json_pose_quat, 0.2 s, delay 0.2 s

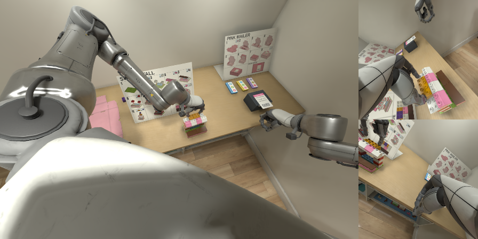R 532 -253 163, 0 0 -100, 78 63 0, 0, tips 19 46 122, 19 59 123, 7 47 73, -11 45 66. L 476 93 137, 0 0 -100, -70 72 0, 35, tips 13 -14 134, 16 -82 136, 7 -47 80, -11 -43 71. Base. Head 24 61. Camera 115 26 721, 44 20 -88, 41 -91 0
{"right": {"position": [0.532, -0.253, 0.163], "rotation": [0.003, -0.433, -0.901, 0.000], "gripper": 0.000, "thumb": [0.019, 0.046, 0.122], "index": [0.019, 0.059, 0.123], "middle": [0.007, 0.047, 0.073], "ring": [-0.011, 0.045, 0.066]}, "left": {"position": [0.476, 0.093, 0.137], "rotation": [0.002, -0.375, 0.927, -0.001], "gripper": 0.035, "thumb": [0.013, -0.014, 0.134], "index": [0.016, -0.082, 0.136], "middle": [0.007, -0.047, 0.080], "ring": [-0.011, -0.043, 0.071]}, "base": [0.000, 0.000, 0.000], "head": [0.418, 1.066]}

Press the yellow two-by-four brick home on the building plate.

{"right": {"thumb": [0.019, 0.049, 0.121], "index": [0.020, 0.058, 0.123]}, "left": {"gripper": 0.026, "thumb": [0.014, -0.019, 0.134], "index": [0.016, -0.072, 0.136]}, "head": [0.417, 1.066]}
